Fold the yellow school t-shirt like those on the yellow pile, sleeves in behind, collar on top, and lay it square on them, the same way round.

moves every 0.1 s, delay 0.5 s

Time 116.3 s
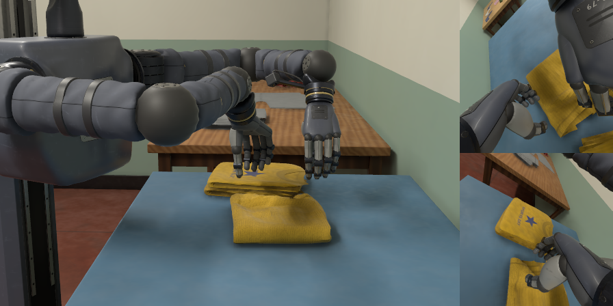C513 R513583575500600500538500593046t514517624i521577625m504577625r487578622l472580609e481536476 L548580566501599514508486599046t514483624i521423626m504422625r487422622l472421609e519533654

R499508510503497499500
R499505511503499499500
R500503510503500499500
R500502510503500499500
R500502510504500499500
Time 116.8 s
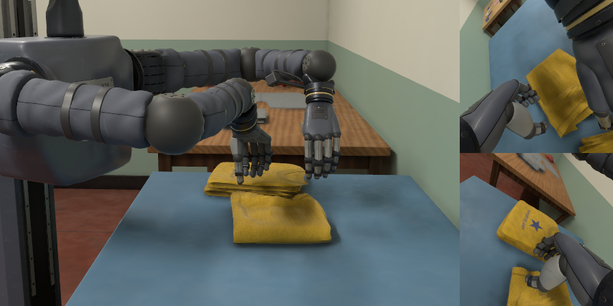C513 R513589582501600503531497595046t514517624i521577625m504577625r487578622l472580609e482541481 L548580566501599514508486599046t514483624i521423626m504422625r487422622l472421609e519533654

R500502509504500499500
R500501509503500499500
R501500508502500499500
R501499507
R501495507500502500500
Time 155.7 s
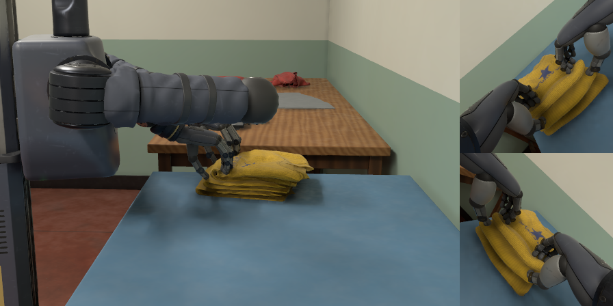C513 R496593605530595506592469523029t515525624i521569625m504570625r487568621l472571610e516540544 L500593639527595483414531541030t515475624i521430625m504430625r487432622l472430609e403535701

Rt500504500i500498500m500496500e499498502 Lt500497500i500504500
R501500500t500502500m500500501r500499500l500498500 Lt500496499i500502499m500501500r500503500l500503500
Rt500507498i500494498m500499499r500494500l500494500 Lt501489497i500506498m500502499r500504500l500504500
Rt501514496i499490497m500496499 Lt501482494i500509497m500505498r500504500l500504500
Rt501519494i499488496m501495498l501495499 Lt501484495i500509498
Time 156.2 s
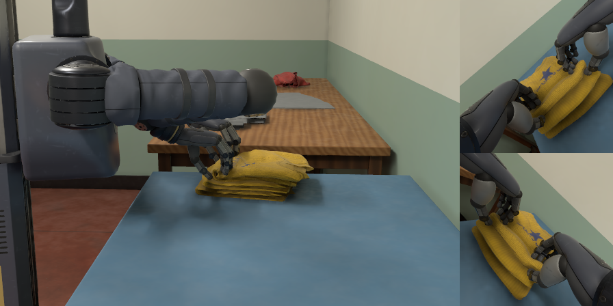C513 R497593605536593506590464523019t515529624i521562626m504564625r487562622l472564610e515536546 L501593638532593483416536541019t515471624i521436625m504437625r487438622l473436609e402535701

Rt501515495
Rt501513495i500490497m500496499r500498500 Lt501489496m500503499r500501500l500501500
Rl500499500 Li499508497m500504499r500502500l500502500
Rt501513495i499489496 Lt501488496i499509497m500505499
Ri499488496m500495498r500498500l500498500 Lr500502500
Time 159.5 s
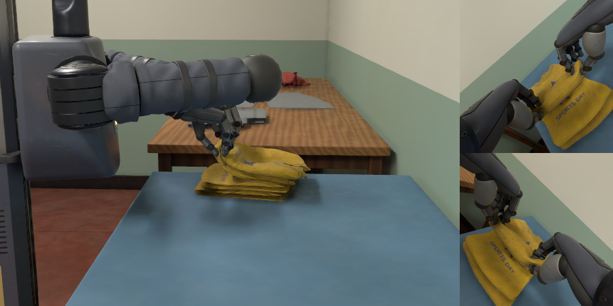C513 R499580605530595506592469523005t517538623i522557626m504558625r487551622l472553609e518530541 L503579638527595483414531541002t516460623i521443626m504443626r487450621l472448609e403535701

R498491500500500505500e501492496 L498490500501500505500
R498490500501500506500e501486494 L497490500501500506500
R498490500501500505500e501486494 L498490501500500505500
R498491500501500505500e501488494 L498491500500500505500
R499493500500500504500e500490496 L498493500501500504500
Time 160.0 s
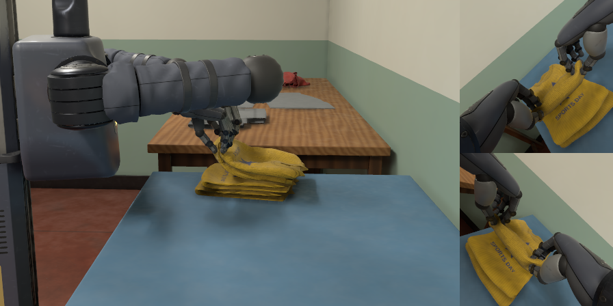C513 R497577605525597507594474523005t517538623i522557626m504558625r487551622l472553609e518530539 L502577638522596484413526541002t516460623i521443626m504444626r487450621l472448609e405534701

R499495500500500503500e500491497 L499495500501500503500
R499497500
hold
hold
hold
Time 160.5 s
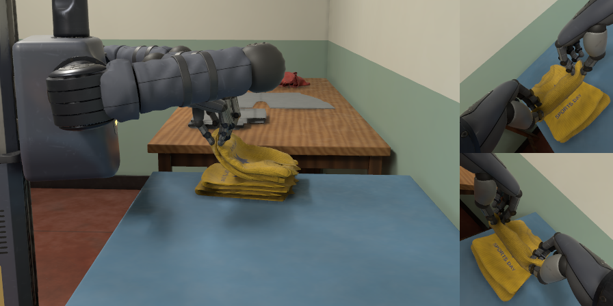C513 R496572605516598508596482522005t517538623i522557626m504558625r487551622l472553609e518523537 L501572639513598485411518541002t516461623i521443626m504444626r487450621l472448609e407534702

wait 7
R498504500e499498502 L498504500
R496509500e498497504 L496508500
R494512500e498499505 L494512500
R493514500 L493515501
R494515500 L494515501
R495515500 L495514500
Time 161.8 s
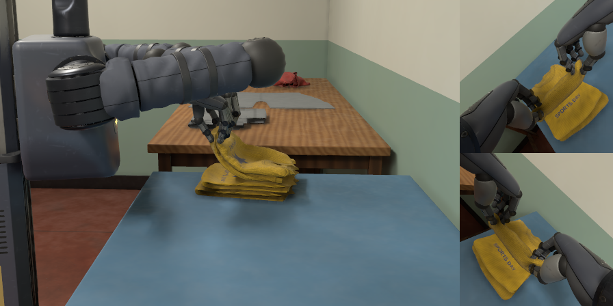C513 R496572605515599508596484522005t517538623i522557626m504558625r487551622l472553609e518521537 L500572639511598485410516541002t516461623i521443626m504444626r487450621l472448609e408533702

R496513500 L496513500
R497512500 L497512500
R498512500 L497512500
R498512500e501514501 L497512500
R498511500e501518501 L498511500
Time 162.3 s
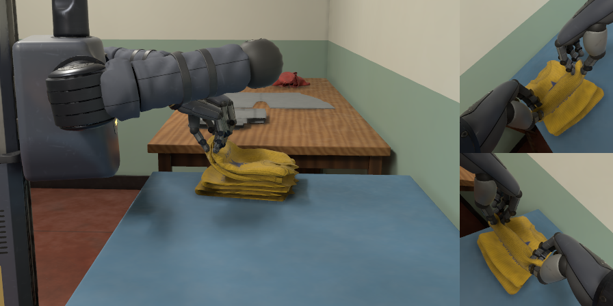C513 R493579606515599508596484522005t517538623i522557626m504558625r487551622l472553609e517524540 L497579639511598485410517541002t516461623i521443626m504444626r487450621l472448609e404534701

R498509500e500516502 L499510500
R499507500e500514501 L499507500
R499506500e500512500 L499505500
R499503500500500501500t500512496i499491497m500496499r500502500l500502501e500510499 L499503501500500501500t501488496i499508497m500504498r500498500l500498500
R497501499500500502500t499501499i499499499m500501500r500507500l499507501e501506498 L498501501500500502500t500498499i499502499m500499499r500493500l500494500
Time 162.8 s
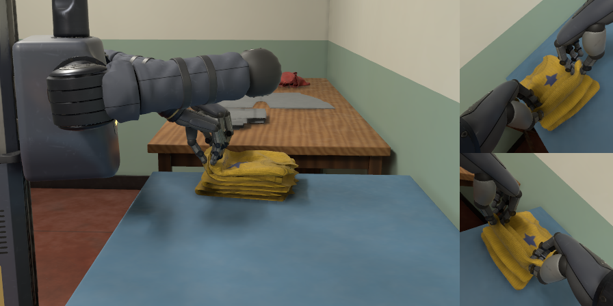C513 R491586606515599508596484522005t517538623i522557626m504558625r487551622l472553609e517530541 L496586639511598485410516541002t516461623i521443626m504444626r487450621l472448609e403535701

R497500498501500503500t499494501i499505500m500504500r501508499l500508500e501502497 L497500501500500503500t499508501i500495500m500494500r501492500l500490500
R497500499501500504500r501508499l500507500 L497500501501500504500t499506501i500497500m500496500r500492500
R498499499501500505500t499491501i500508500m500507500r500509500l500507500 L498499501501500504500t499511501i500492500m500492500r500490500l500490500
R498499499500500505500t499494500i500505499m500504500r500506500l500506500 L498499501501500505500t500505500i500496500m500497500r500494500l500495500
R497499499500500505500t499494500i500506500m500505500r500507500l500508500 L498499501501500505500t500507500i500493500m500494500r500492500l501493500
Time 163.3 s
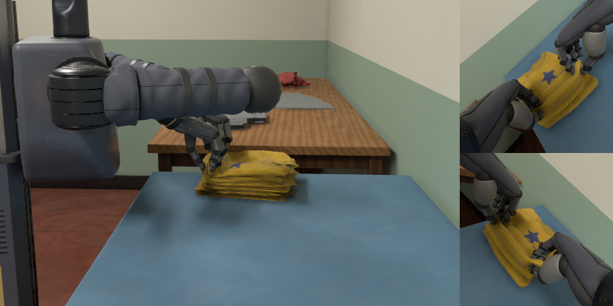C513 R491589606514599508596485522006t516537623i522557626m504558625r487554622l472555610e517536541 L495589640510598485410515541003t516461624i521443626m504443625r487447621l472446609e403534701

R497500499501500504500t500497500i500503500r500504500 L497499501500500505500t500502500i500498500m500498500r500497500l501497500
R497500499501500504500t500496500i500504500m500505500r500505500l500506500 L497499501500500504500t500505500i500495500m500495500r500494500l500494500
R497499499500500504500 L497499501501500504500
R498499500500500503500i500502500 Lm500497500
L499500500500500501500
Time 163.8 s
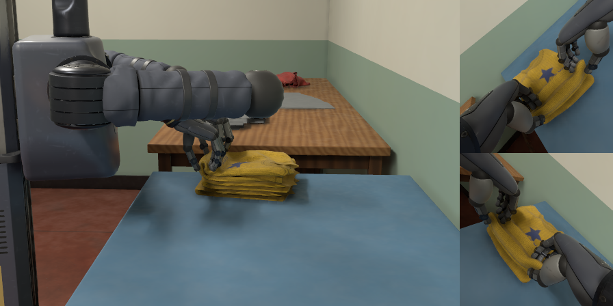C513 R489589605505599509597493522024t515527624i521566625m504566625r488566621l472567609e518537539 L493589640502599487409507541022t515472624i521435626m504435625r487435621l472433609e404535701

hold
hold
hold
hold
hold
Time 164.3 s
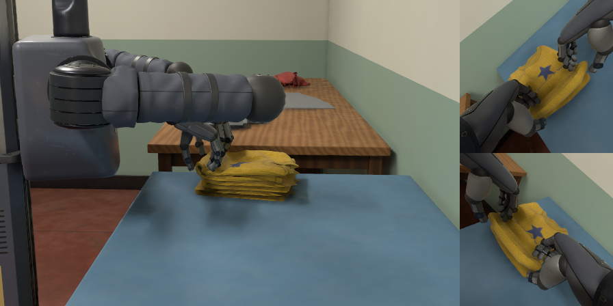C513 R487588605499600510597498522032t515524624i521570625m504571625r488570621l472573609e519539537 L492588641496599487409502541031t515476624i521430626m504430625r487429621l472427609e405534701

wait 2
R500495499 L500495499
R499490499 L499491499
R498488500e499489503 L498489499
R497489500e500484503 L496490498
R493491500e498486505 L492493497
R490495500e496488509 L489497496
R490501500 L490502497e491501498
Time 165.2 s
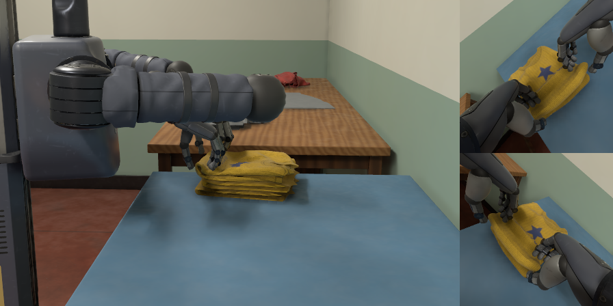C513 R487586605499600510598498522032t515523624i521570625m504571625r488571621l472573609e519538537 L491586640496599487409502541032t515477624i521430626m504430625r487429621l472427609e405534701

R493507500 L493507498e494503499
R495511500 L495511499e496502499
R497512500 L497511499e498500499
R497511500 L498510499e499500500
R498509500e498511500 L498508500e499501500
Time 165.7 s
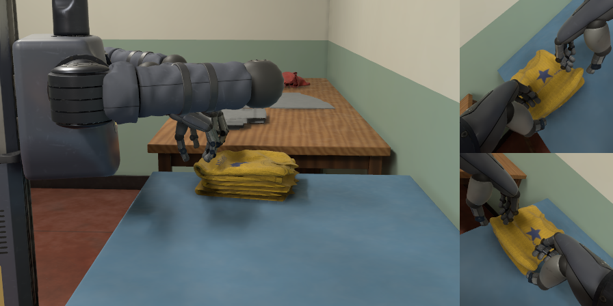C513 R483583605500600510597498522032t515523624i521570625m504571625r488571621l472573609e518532540 L487584639496599487409502541032t515477624i521430626m504430625r487429621l472427609e401534701

R499507500 L499507500e499501500
R499506499 L500505500
hold
R500501500
hold
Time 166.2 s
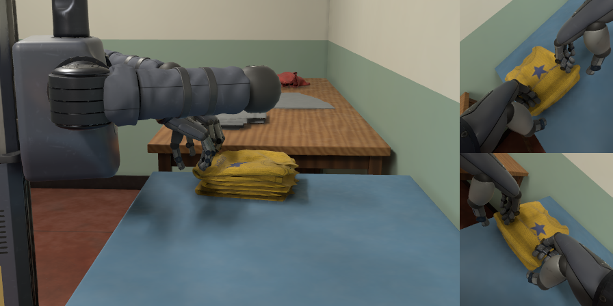C513 R481589605499600510597498522032t515523624i521570625m504571625r488571621l472573609e517536542 L486590639496599487409502541032t515477624i521430626m504430625r487429621l472427609e400534700

hold
hold
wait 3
R500498500 L500498500
R500496500 L500496500
R500493500 L500494500
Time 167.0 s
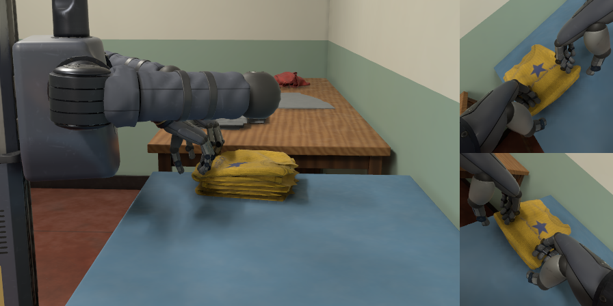C513 R481590605499600510597498522032t515523624i521570625m504571625r488571621l472573609e517538542 L486591639496599487409502541032t515477624i521430626m504430625r487429621l472427609e400535700

R501491499t500498500i500502500m500501500r500502500l501501500 L501491500t500502500i500498500m500498500r500499500l500499500
R501486499 L501486501
R501482498t500496500i500504500m500504500r500504500l500504500e501482498 L501482501t500503500i500497500m500497500r500497500l500497500e499499500
R501479496m500503500e501470497 L502479503t500503500i500497500m500497500r500497500l500497500e499500500
R502477495t500496500i500504500m500504500r500504500l500504500e500465494 L502477505t500503500i500497500m500497500r500496500l500496500
R504477491t500496500i500503500m500503500r500504500l500504500e500465489 L503477507t500504500i500496500m500496500r500496500l500496500
R505477485t500496500i500503500m500504500r500504500l500504500e501465482 L504478510501499500500
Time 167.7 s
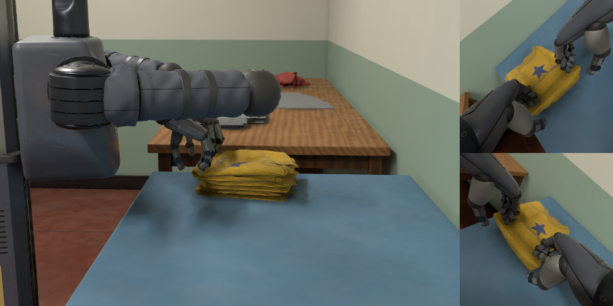C513 R482587605499600510597498522034t515523624i521571625m504571625r488572621l472573609e517536542 L486587639496599487409502541033t515477624i521429626m504429625r487429621l472427609e400534700

R507478478499500500500t500495500i500505500m500505500r500505500l500505500e501463475 L506477515t500506500i500494500m500494500r500494500l500494500
R509477472498500500500i500504500r500503500e499459467 L507477519502499500500t500503500i500497500m500497500r500497500l500497500
R511478468t501493500i500507500m500506500r500506500l501504500e495455459 L508477522502498500500t500507500i500493500m500493500r500493500l501494500
R511479466498501501500t501497500i500503500m500503500r500503500l500503500e496467456 L508478522502498500500t500503500i500498500m500498500r500497500l501497500
R510480466498501501500t500493500i500506500m500506500r500507500l501503500e499484457 L508481522503499500500t501508500i500493500m500493500r500493500l501494500
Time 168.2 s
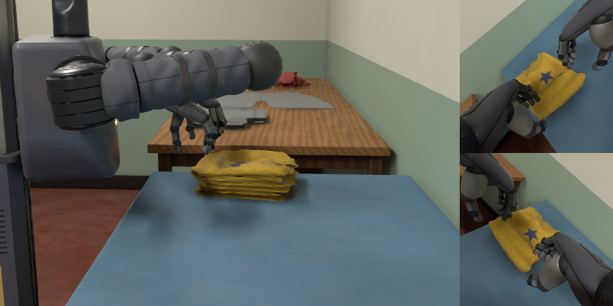C513 R483574601500600510597498522045t514517624i521577625m504577625r488578621l472580609e518518536 L487574643496599488409502541044t515482624i521423626m504423625r487423621l472421609e399534700

R510483468498500500500t500497500i500503500m500503500r500503500l500504500 L508483521503499500500t501503500i500497500m500497500r500497500l500497500
R509488474498500500500t500494500i500505500m500506500r500505500 L506487517502499500500t500506500i500494500m500494500r500494500l500498500
R506491481r500503500l500503499 L504491513502499500500t500504500l500497499
R503495490l500503499 L502495507
R501498497499500500500t500499500i500501500
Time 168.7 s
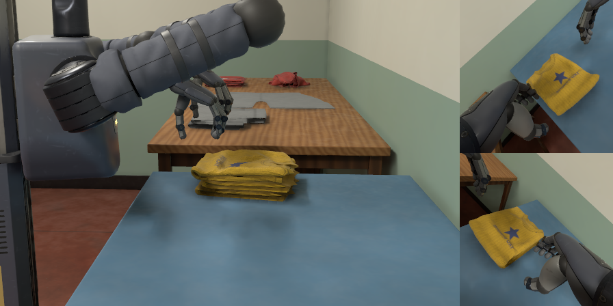C513 R488562584499600507598499521059t515510624i521584625m504584625r488585621l473586609e516500515 L492562654497600491408501538058t515490624i521417626m504417625r487416621l473413609e401534701

hold
hold
hold
hold
hold
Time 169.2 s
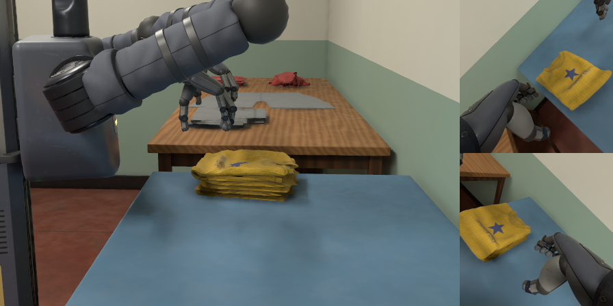C513 R491558575499600506598500522070t515504624i521589625m504590625r487589621l473589609e516499504 L494558660497600494407500537069t515495625i521411626m504411625r487410621l473410609e402533701

hold
hold
L500500500
hold
hold
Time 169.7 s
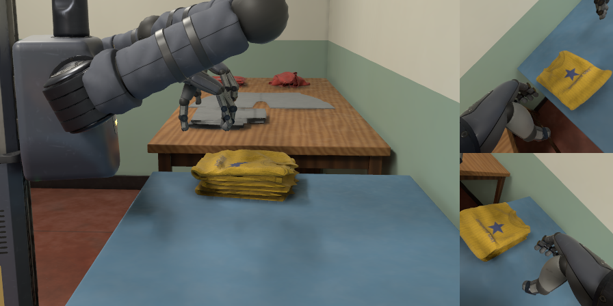C513 R491558575499600505598500521070t515504624i521589625m504590625r487590621l472592608e516499504 L494558660497600494407500537070t515496625i521411626m504411625r487410621l473410609e402533701

hold
hold
hold
hold
hold
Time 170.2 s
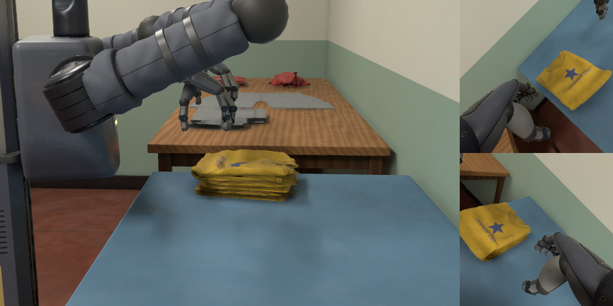C513 R491558575499600505598500521070t515504624i521589625m504590625r487590621l472592608e516499504 L494558660497600494407500537070t515496625i521411626m504411625r487410621l473410609e402533701

done
